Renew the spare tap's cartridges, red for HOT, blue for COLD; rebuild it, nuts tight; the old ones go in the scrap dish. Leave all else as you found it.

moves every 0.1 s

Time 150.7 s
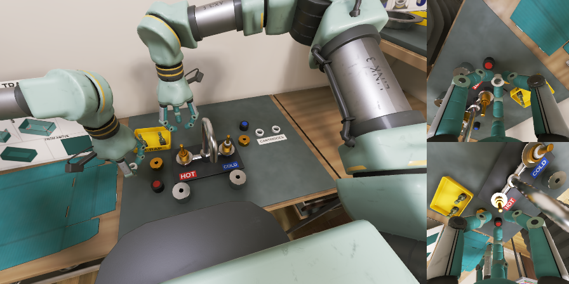C550 R477588340500600495533496406027t500479647i518510647m481511646e546515332 L445602310500600500400500508017t500516645i515492645m484492645e383539282 E486551

R526509551501493500500 L540488530
R532523551502493501500 L545487534
R538532543502492501500 L547488536
R544537534502492500500 L548490536
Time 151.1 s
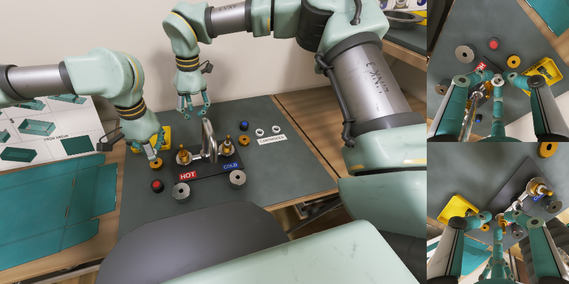C550 R485591356500600496541497409027t500479647i518510647m481511646e552520334 L458598320500600499400500508017t500516645i515492645m485493645e397535293 E486551

R550536523502492500500 L546495534501501500500
R556534512503492500500 L542501531e545509526
R560530502502493500500 L532507523e535515520
R563526493502493500500 L521511515
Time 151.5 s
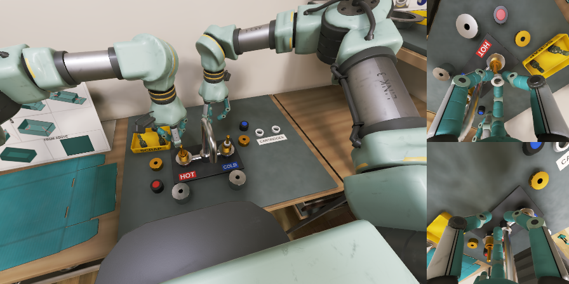C550 R502603365500600498549499413027t500479647i518510647m481511646e566527335 L472597332499600500400499509017t500516645i515492645m485493645e411536302 E486551

R562521488502494500500 L510510507
R559517484502494500500
R549512485501496500500
R538508487500497500500
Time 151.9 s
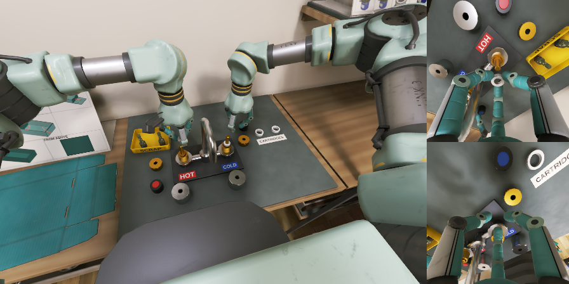C550 R522611361499600500556501417027t500479647i518510647m481511646e585529331 L476600336500600500400500509017t500516645i515492645m485493645e414539303 E486551

R523504491
Lt501489494m512506494
hold
hold
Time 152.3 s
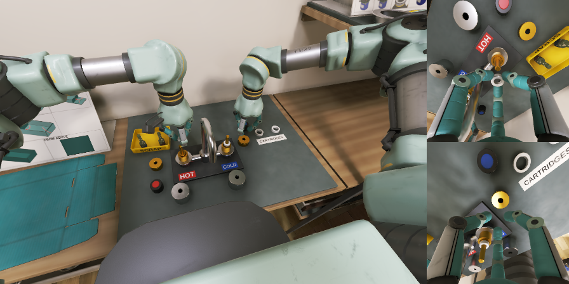C550 R530613359499600500557501418027t500479647i518510647m481511646e590530329 L476600336500600500400500509017t500516645i515492645m485492645e413539304 E486551

hold
hold
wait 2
L499499498t501490495i488508493m511508494
R498498498 L498499498
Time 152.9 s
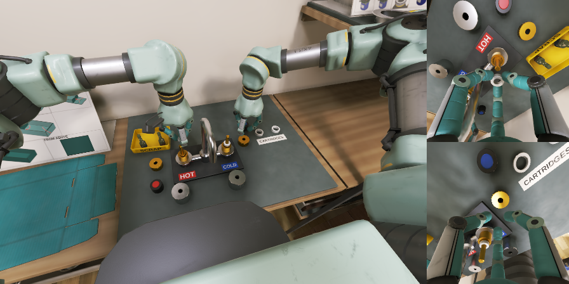C550 R531613359499600500557500418027t500479647i518510647m481511646e590530329 L476600336500600500400500509017t500516644i515492645m485491645e414539303 E486551

hold
hold
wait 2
L499499498
R499499499 L498501497
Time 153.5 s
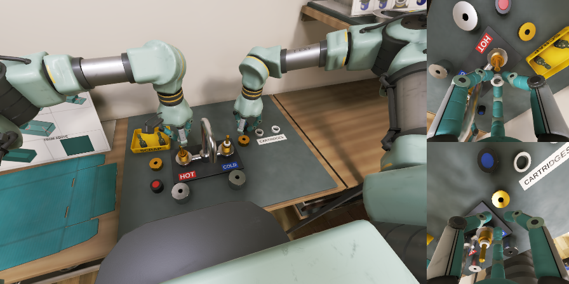C550 R530613359499600500557500418027t500479647i518510647m481511646e590530329 L476601335500600500400500509017t500516644i515492645m485492645e413539303 E486551

L497502496
L497504495
L497504495
L497505495
